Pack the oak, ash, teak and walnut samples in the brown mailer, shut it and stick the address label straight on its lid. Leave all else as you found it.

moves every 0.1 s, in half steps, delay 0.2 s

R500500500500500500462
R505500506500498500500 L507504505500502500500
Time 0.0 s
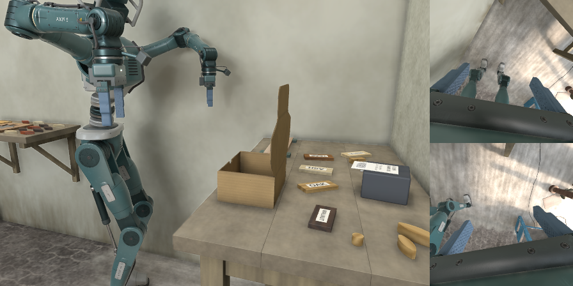C513 R440528429500600501506501400110e374465465 L494537593500600500506500400110e461458656

R513500518500496497500 L518510511500504500500
R529502538502490493500 L541522522500508500500
R545502559501486489500 L566534535500514500500
R557502575502482487500 L580542544500518500500
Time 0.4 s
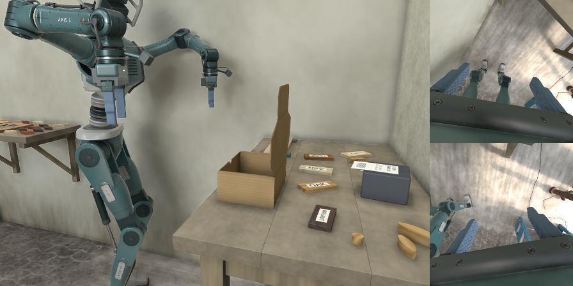C513 R442528432501600501509501400086e374465465 L497538595500600500504500400110e462459656

R565500587502480485500 L582544547500518500500
R566500589502478485500 L584544546500518500500
R563502588504478486500 L584544546500518497500
R563502586505480485500 L572536538500516497500
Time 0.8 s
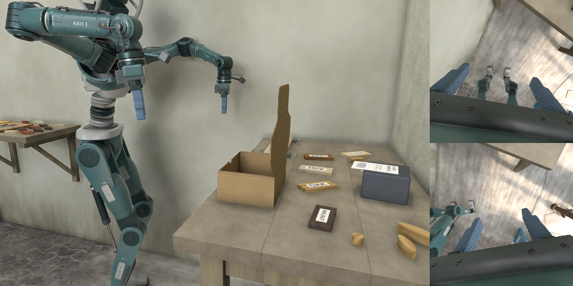C513 R453528448511599503522500402072e374466465 L513547604499600500492500400110e465469657

R563502586506480486500 L548524524501512499500
R562500587506480486500 L525512513
R562502587506480486500
R562502587506480486500 L503500500499500499500
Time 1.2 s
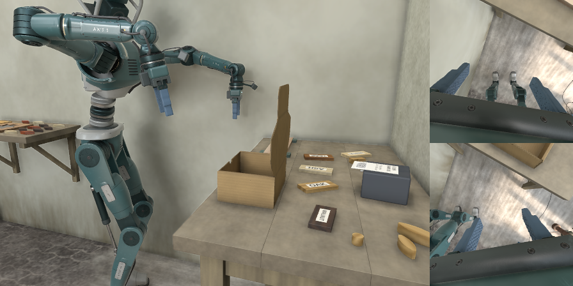C513 R468528469521597509538500408072e382471462 L527554611499600500481500402110e467481652

R560500586506480486500
R549500569506484489500
R533500546505488493500 L500500500
R517500525
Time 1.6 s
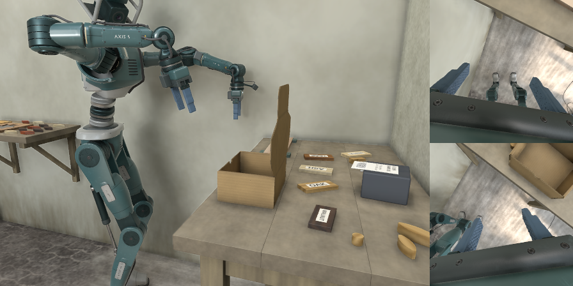C513 R480529486528595517551500414072e392477459 L527554611500600500481500402110e467481653

R505500509
hold
hold
hold
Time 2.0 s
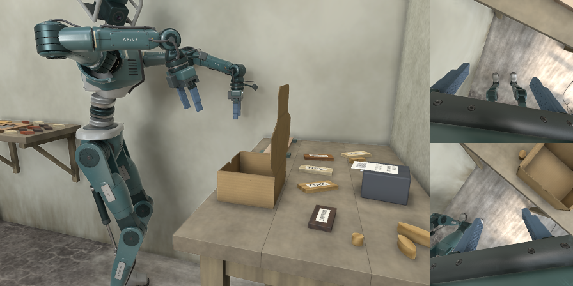C513 R482529490529594518553500415072e394479459 L527554611500600500481500402110e467481653

hold
B501499500
B503497499
B505493498
B508490496
B510486495
B513483494
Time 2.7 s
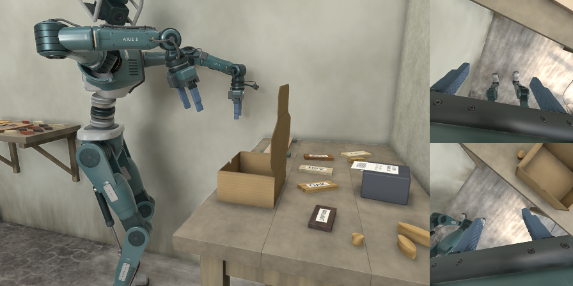C513 R483528488529594518553500415072e395478458 L528554610500600500481500402110e468481651

B515480493
B518478492
B520475491
B522472490
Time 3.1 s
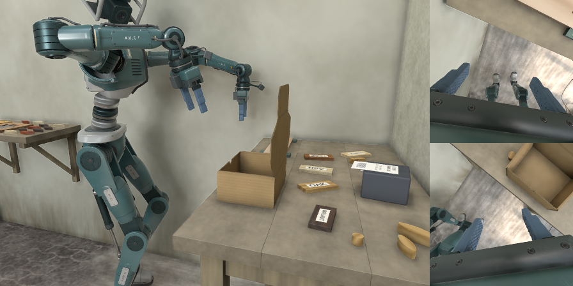C513 R488529478529594518551500414072e399478449 L535554599500600500479500402110e477481640

B523469489
B525467489
B527465488
B528463487
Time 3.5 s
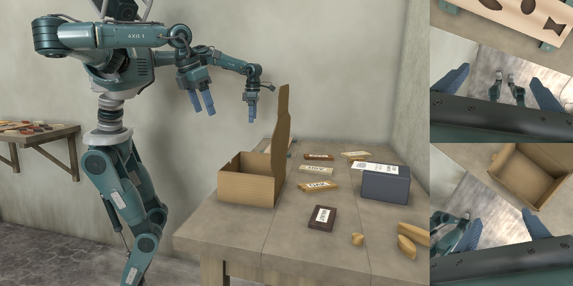C513 R493529466530594517549500413072e404478440 L544554585500600500477500403110e486481629

B529462487
B530461486
B530461486
B531460486
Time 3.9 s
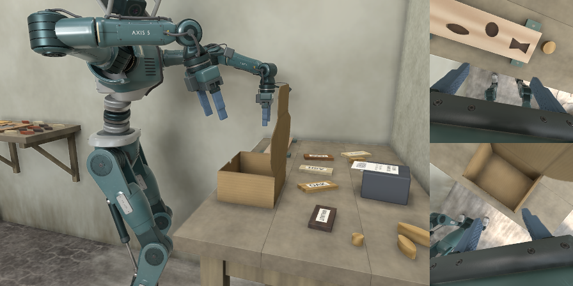C513 R501529447530594516545500411072e411478424 L556554564500600500473500404110e500481610

B532459486
B531459486
B530460486
B530461486
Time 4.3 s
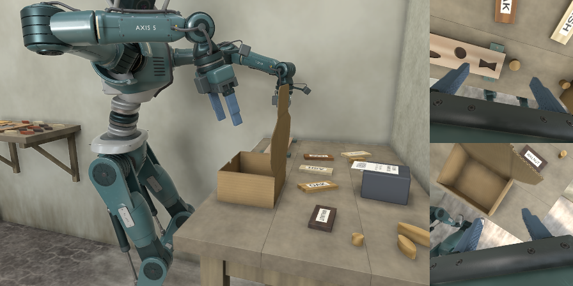C513 R510529422531594514541500409072e419478402 L570554537500600500469500405110e518481583

B530461486
B529462487
B528464487
B527465488
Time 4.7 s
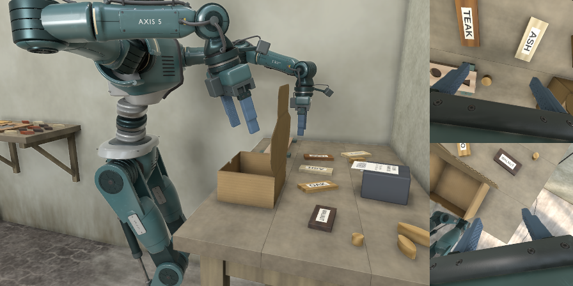C513 R516529404531594513538500407072e424478389 L580554516500600500465500406110e528481567

B525467488
B524469489
B522473490
B520475491
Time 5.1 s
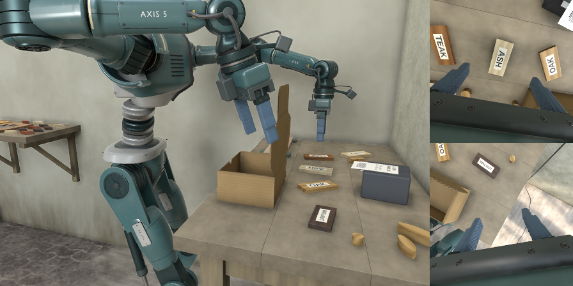C513 R521529385532594512534500406072e428478373 L590554495500600500462500408110e539481547

B517478492
B515480493
B513483495
B510487496
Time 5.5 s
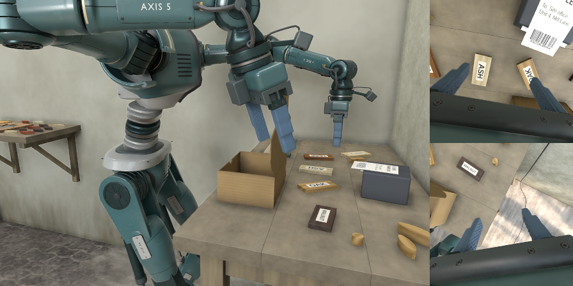C513 R524529370532594511532500405072e431478361 L596554479500600500459500409110e547481533

B508490497
B505494497
B503497498
hold
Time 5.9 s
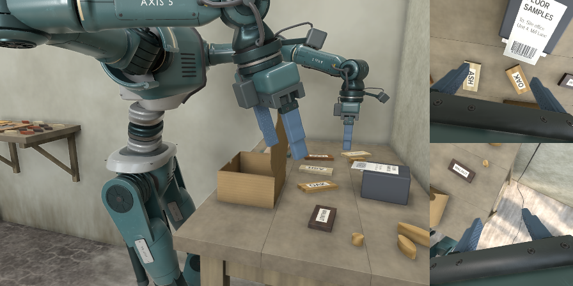C513 R526529362532594511531500405072e433478354 L599554469500600500458500409110e552481524

hold
hold
hold
hold
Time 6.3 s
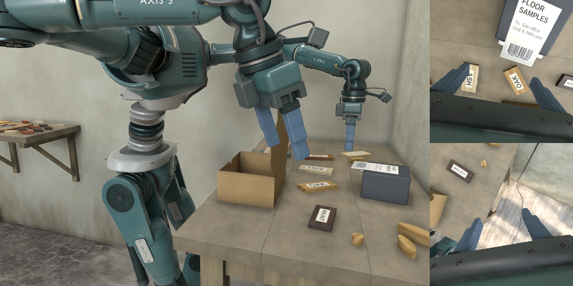C513 R526529362532594511530500405072e433479354 L600554469500600500458500409110e552481524

E511505
E537515
E571529
E604542
E625551
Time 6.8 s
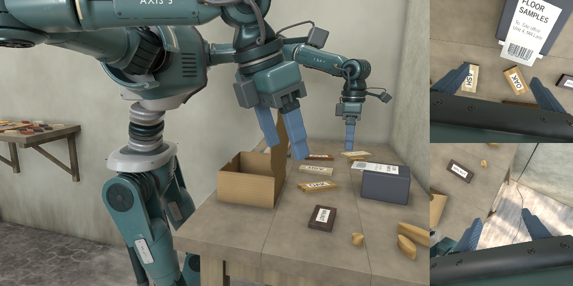C513 R526529362532594511530500405072e433479354 L600554469500600500458500409110e552481524

E630553
E618549
E591538
E556523
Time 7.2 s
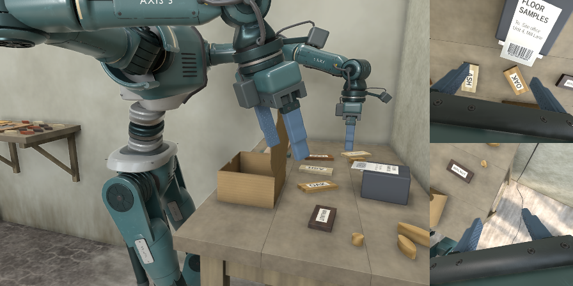C513 R526529362532594511530500405072e433479354 L600554469500600500458500409110e552481524

hold
hold
hold
hold
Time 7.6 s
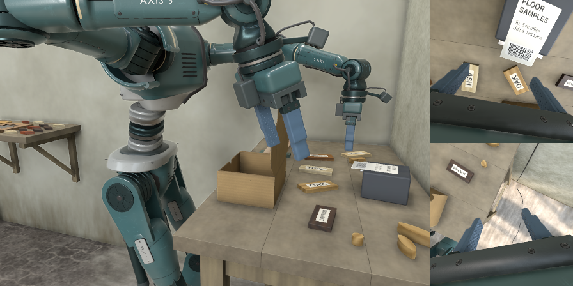C513 R526529362532594511530500405072e433478354 L600554469500600500458500409110e552481524

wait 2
R508506511500496502500 L487506496500490500462
R515516524499490504500 L473512492500476500500
R528530543497482506500 L453520484500458500500
R538540557495476511500 L436528479500440500500
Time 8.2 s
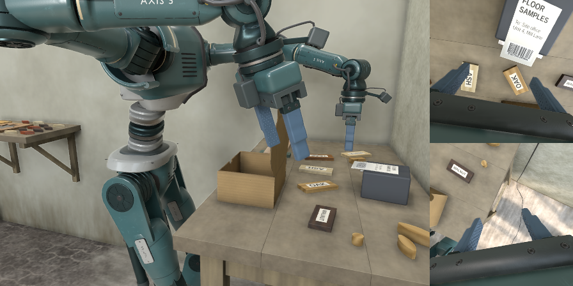C513 R527529362532594511531500405072e434479354 L599554468500600500460500408106e552481524

R546546568494470513500 L422534475500430500500
R548550572493468511500 L422536475498430502500
R549552574491468511500 L439526480498446502500
R549552574491468511500 L462516489500464500500
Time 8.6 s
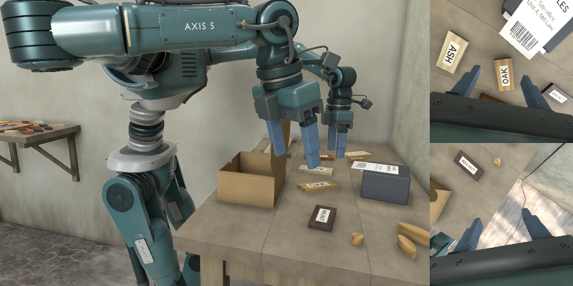C513 R534537374523596513547500412072e448489351 L586560464501600500499500400072e552478525

R553556579489464512500 L483506494500482500500
R556558581488464512500e612552537 L496502499
R556554581488464512500 L500500500
R551548574489468510500
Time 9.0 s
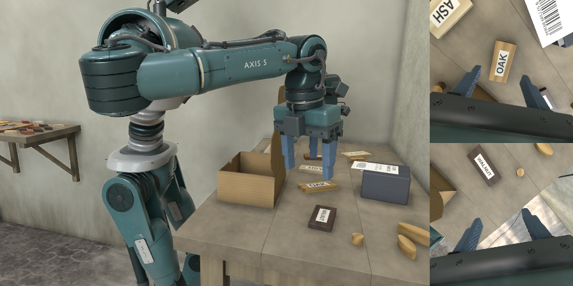C513 R544548389512599511567500426072e470503354 L577564461500600500527500404072e552477524

R548548568489470508500
R543544561491472505500
R533532546492478503500
R523520531494486503500
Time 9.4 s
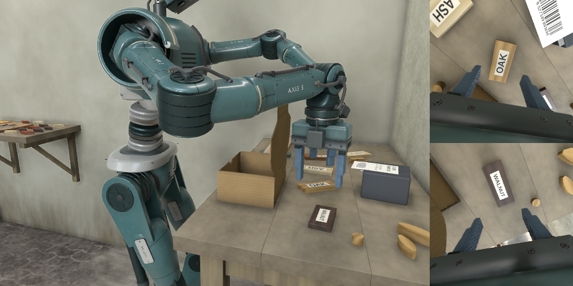C513 R557560407502600503585500447072e494513367 L577564461500600500527500404072e552477524

R510510515
hold
hold
hold
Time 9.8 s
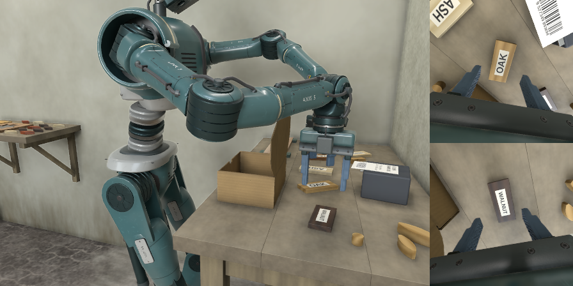C513 R561564413499600500589500454072e499514371 L577564461500600500527500404072e552477524

R500518500 L500518500e499504492
R502538498 L500538498
R501562496 L499560496
R504574497 L501574496
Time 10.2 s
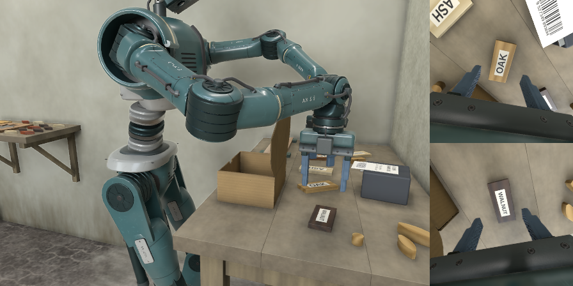C513 R561565413500600500589500454072e499514371 L577565461500600500527500404072e551477524

R502568498 L500568498
R502554498 L500554498
R500534500 L500536500
R500522500 L500522500
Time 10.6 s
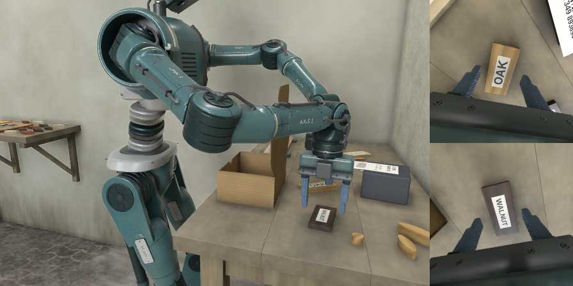C513 R561579412499600500589501454072e498520373 L577579461500600500527500404072e551487520

L500510500500498500500
hold
R500502500
R500502500500500500460 L500500500500500500460
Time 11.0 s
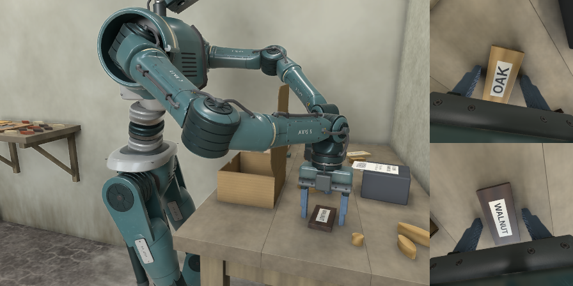C513 R561585412500600500589500454072e497521374 L577585461500600500528500404072e551490519

R500502500500500500460 L500500500500500500460
R500502500500500498460 L500500500500500500460
R500502500500500498460 L500500500500500500460
R502502498498500500460 L502500500500500500460
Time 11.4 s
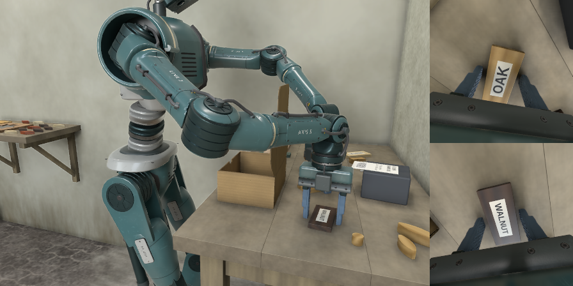C513 R561585412499600501589501454058e497521374 L577585461500600500528500404063e551491519

R502502498498500500490 L502500500500500500490
R502502498500500500490 L500500500500500500490
R500502498500500500490 L500500500500500500490
L500500500
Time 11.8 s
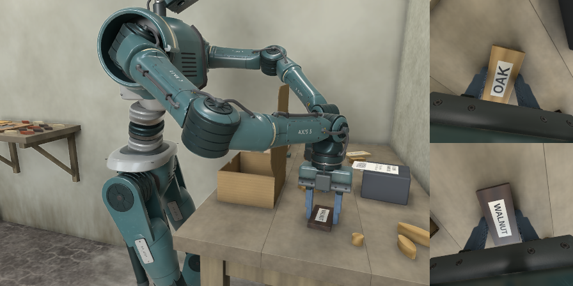C513 R561584412500600500589500454048e497521374 L577585461500600500528500404048e551491519

hold
hold
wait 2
L500482500
L502460500
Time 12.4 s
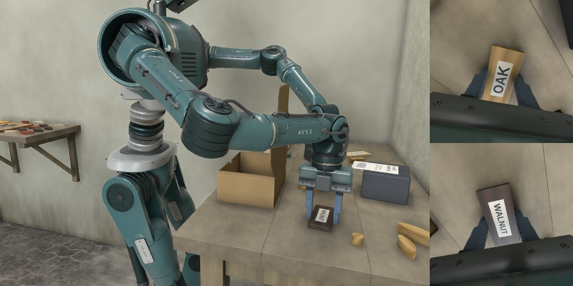C513 R561585412500600501589500454048e497521374 L577585461500600500528500404048e551491519

L506430501
L508408503500502500500
L513390504500504500500e501432520
L513386504500506502500e497434519
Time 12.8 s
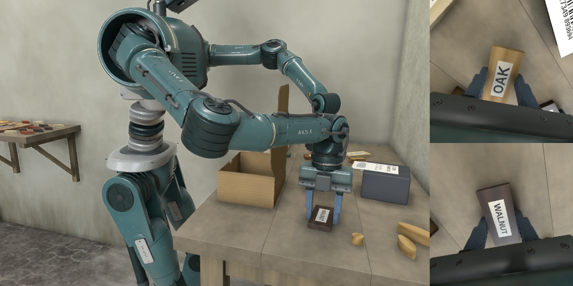C513 R561585412500600501589501454048e497521374 L578574461500600500528500404048e551485521

L508384503500506500500e493434519
L503388504500506500500e490438518
L494386501500506500500
L486384500500506502500
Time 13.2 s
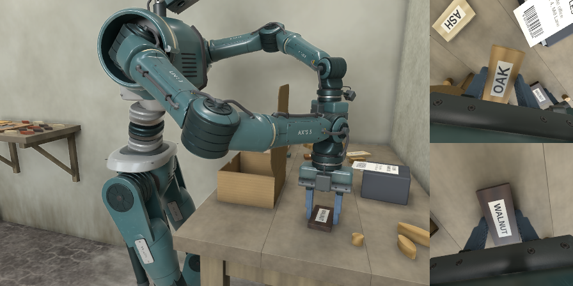C513 R561585412500600501589501454048e497522374 L580547462500600500523500403048e550468526

L477386497502508500500
L471390498502508500500
L461394495500508500500e475442510
L455396494500508502500e473444508
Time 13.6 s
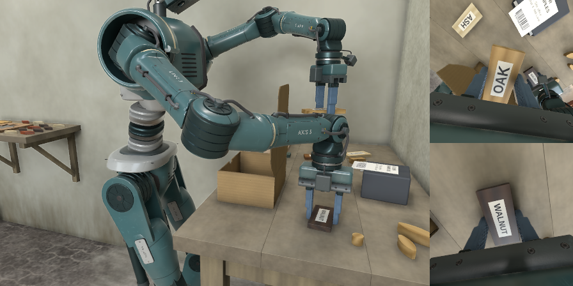C513 R561585412500600501589501454048e497522374 L576525461501600500518500402048e548458529

L445402494500510502500e473448506
L436408493500512500500e471450506
L422414491500514500500
L407422487500514500500
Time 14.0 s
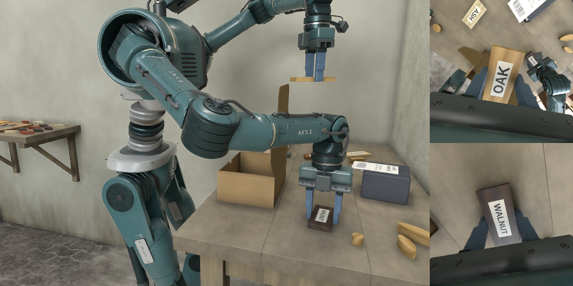C513 R561585412500600501589501454048e497522374 L566504460500600500512500401048e542447531

L399444486500516502500
L399472488500518502500
L402506489500522502500e481480497
L410540492500522500500e489488493
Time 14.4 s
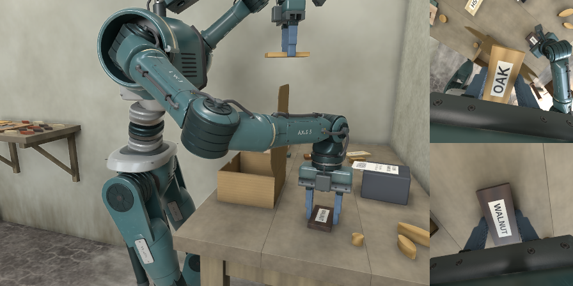C513 R561585412500600501589501454048e497522374 L546489458500600500500500400048e536437532

L425572494500520500500e503504490
L445592498500520502500e514518486
L464606501500518502500
L480610503500514500500
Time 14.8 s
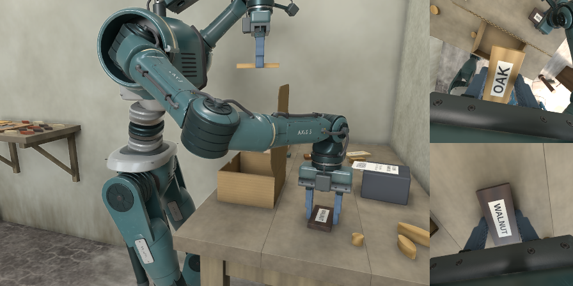C513 R561585412500600501589500454048e497522374 L528500456501600500485500401048e533435531

L493612505500512500500
L501612506500512500500e525542478
L509612507498512500500e523544479
L513612506498512500500e523548477
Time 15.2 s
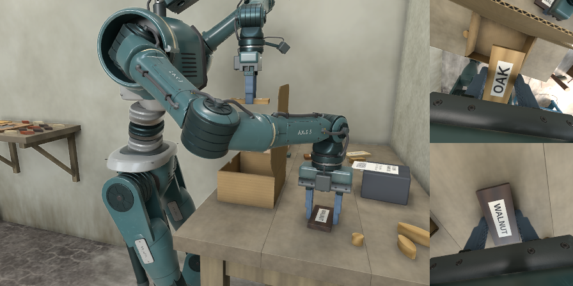C513 R561585412500600501589501455048e497522374 L524526457500600500473500404048e540445525

L517610508500510500500e523554477
L517600508500508500500e519552477
L515576506500506500500e512538482
L511550505500504500500e509528491
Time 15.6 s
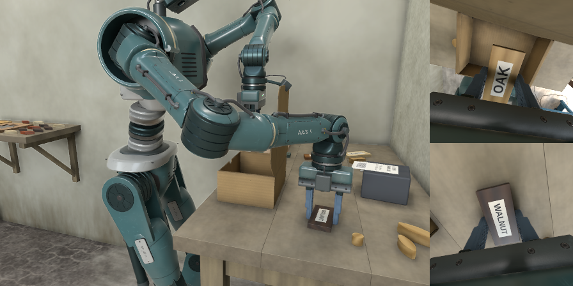C513 R561585412500600501589501454048e497521374 L527547458500600500467500406048e544453521

L506522501e503512495
L502506500e502504500
hold
hold
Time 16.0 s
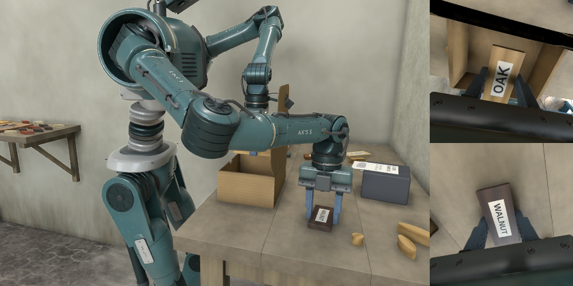C513 R561585412500600501589500454048e497522374 L529556459500600500465500406048e546459519

L502522498
L502548498
L500574498
L500588498
L500592498e509572479
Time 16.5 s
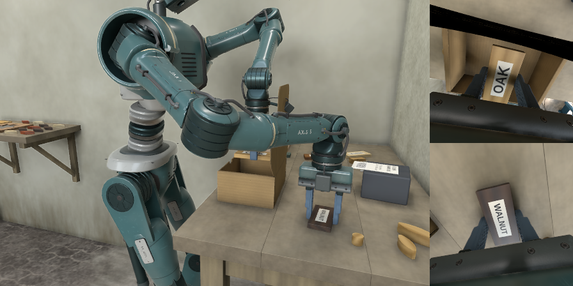C513 R561585412500600501589501454048e497522374 L529561459500600500465500406048e546462517

L500584498e514584496
L500558500e511566505
L500532502500498500513e507538509
L500510500e503516504
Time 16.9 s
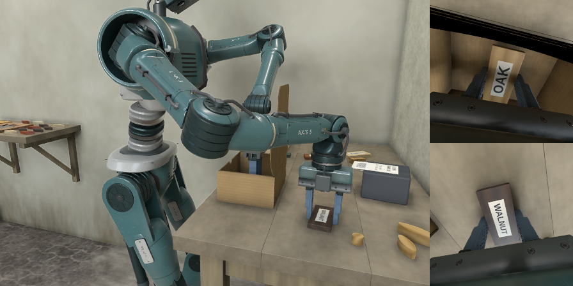C513 R561585412500600501589501454048e497522374 L529580458500600500465500406048e548477513

Le503508506
hold
hold
hold
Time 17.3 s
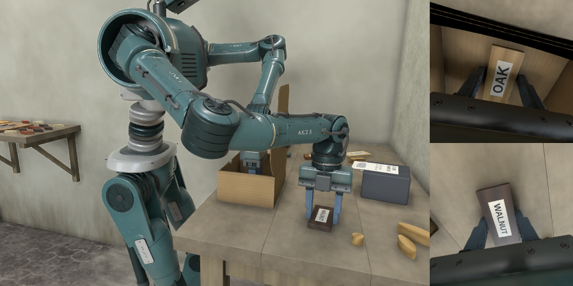C513 R561585412500600501589501454048e497522374 L529584459500600500465500406061e549483514

hold
R500486500 L500484500
R500468500 L500462500
R495434497500504498500 L500430500
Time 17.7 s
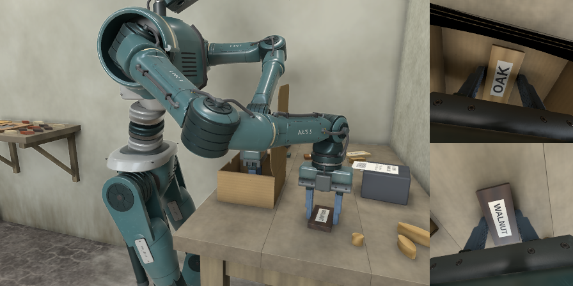C513 R561584412499600500589501454048e497521374 L529583459499600500465500406061e549482515

R491408493500506498500 L501408504500500500511
R484398490500510500500 L507406521e500432542
R478396489500512502500e494456475 L512418543500502500500
R472396488500514502500 L519442566
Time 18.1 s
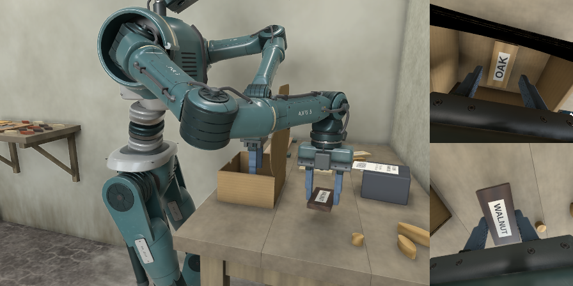C513 R560569411501600500588499452048e496517371 L529568459500600500465500406071e550474518

R468394488500516500500 L528460583
R464400491500518500500e487454476 L534472596
R461404493500518500500e486438474 L538472602
R453404496500520502500e480432472 L542472601
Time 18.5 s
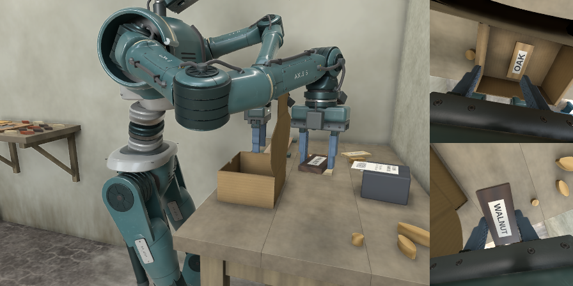C513 R554547408501600500582499442048e494508365 L534556474500600500465500407072e550463534

R443404498502524502500e472426474 L548472598502502500500
R438410503502528500500e464422473 L558472597
R433424509500530500500e467440478 L565476590502502500500
R422436523500538502500 L576480578500502500500
